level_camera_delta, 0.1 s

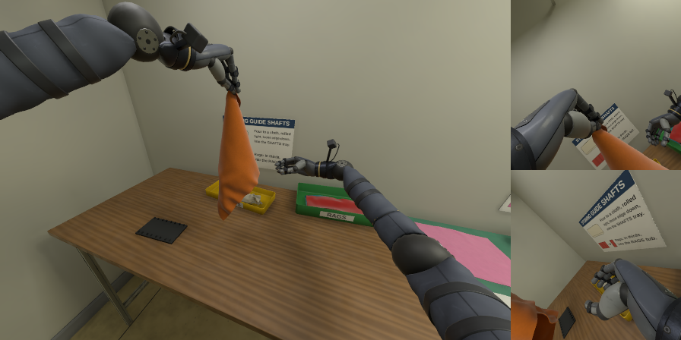R 98 290 613, -97 21 -13, -14 0 99, 34, tips 15 22 124, 21 71 126, 4 71 125, -13 72 121, -27 74 110. L -52 3 494, 37 75 55, -47 66 -58, 0, tips 11 -43 124, 20 -47 124, 4 -53 127, -13 -47 122, -28 -49 110. Base. Head 0 26. Camera 1399, 0 44 90, 100 0 0

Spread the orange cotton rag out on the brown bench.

R500500500500500500501t500500500i500499500m500500500r500501500l500500500 L501501496500509500500t506482493i499508496m501507496r500500500 B500500500
